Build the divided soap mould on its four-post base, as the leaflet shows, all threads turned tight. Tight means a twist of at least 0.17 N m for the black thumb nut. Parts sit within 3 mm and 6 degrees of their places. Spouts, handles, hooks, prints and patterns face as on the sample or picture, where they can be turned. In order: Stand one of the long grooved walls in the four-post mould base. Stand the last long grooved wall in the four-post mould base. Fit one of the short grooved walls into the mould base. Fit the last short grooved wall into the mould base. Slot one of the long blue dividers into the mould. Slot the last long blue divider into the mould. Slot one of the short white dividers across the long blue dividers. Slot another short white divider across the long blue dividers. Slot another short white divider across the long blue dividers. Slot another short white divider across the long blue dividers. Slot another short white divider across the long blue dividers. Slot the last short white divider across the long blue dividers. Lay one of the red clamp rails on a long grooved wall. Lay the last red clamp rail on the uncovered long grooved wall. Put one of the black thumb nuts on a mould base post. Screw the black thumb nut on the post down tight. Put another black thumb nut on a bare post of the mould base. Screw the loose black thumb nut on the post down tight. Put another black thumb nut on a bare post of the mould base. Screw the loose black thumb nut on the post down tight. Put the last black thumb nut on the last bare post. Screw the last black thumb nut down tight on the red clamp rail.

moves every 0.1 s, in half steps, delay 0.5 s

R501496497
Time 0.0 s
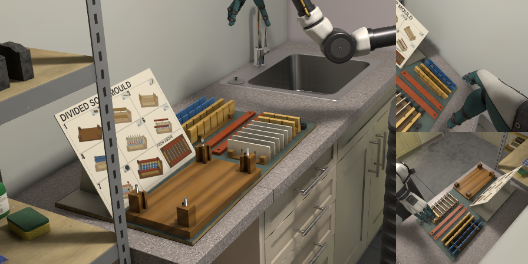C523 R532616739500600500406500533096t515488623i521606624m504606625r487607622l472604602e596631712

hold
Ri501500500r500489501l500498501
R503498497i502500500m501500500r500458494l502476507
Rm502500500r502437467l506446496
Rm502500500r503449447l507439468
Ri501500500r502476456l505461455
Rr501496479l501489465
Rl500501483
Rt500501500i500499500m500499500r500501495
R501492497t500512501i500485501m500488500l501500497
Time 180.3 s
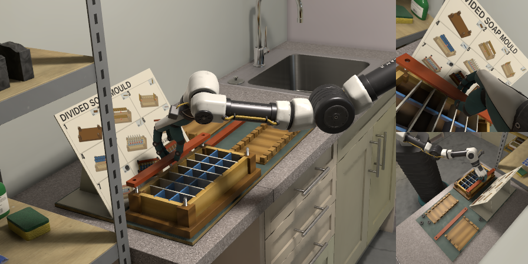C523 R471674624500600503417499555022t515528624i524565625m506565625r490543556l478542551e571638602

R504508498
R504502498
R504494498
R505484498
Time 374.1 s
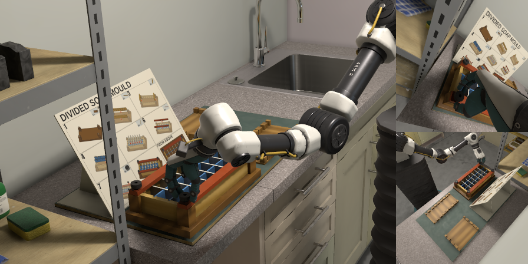C523 R481676574500600500418500558031t515522625i524568625m507567626r490541561l479540555e566651598

R502496499497380499500l500500501
R504498498499384498500i499501500
R504494498499386498500
R504496498499388498500
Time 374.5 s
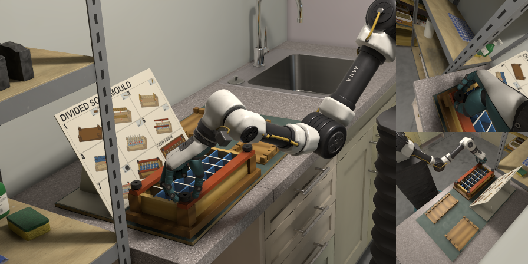C523 R481676574500600501402500480030t515524625i524569625m507570626r490540564l479539559e568660614

R502494499499388498500t500503499i500499500m499498499
R504494500499400498500t500507499i500495500m499494499
R504494500497414499500t500506500m500494500
R506496499497442499500i500495500
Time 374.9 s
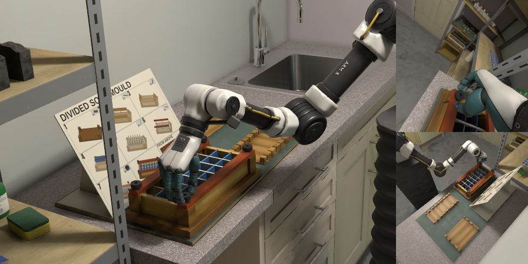C523 R481676573499600502448501415030t515524625i524569625m507570626r490540566l479539560e558657630

R504494500500472500500t500498500i500495500m500501500
R504496500i500495500m500501500
Rt500502500i500499500m500498500
Rt500507499i500499499m500496499r500500499l500500499
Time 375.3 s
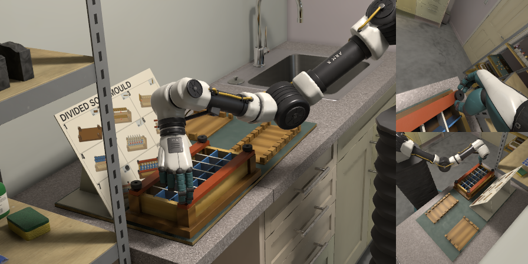C523 R481676573499600501511501401026t515527624i523568625m506567625r490540566l478539560e547644626

R503496501500508500500r500500497l501500497
R503496501500536500500i500497499m500497499
R503496501500566500500r500500497
R503496501498590501500r500501498l500501498
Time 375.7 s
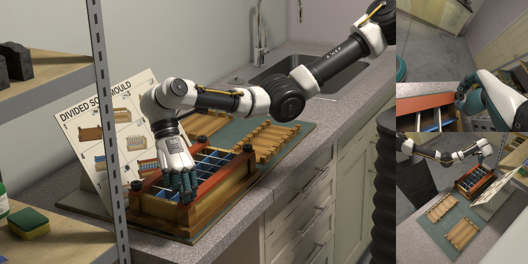C523 R481676573500600501537501407023t515526624i524563626m506565625r490540566l478539560e544636620

R503496501498602501500r500501498
R503498501500612500500
R502498499500616500500
R502498499501618502500
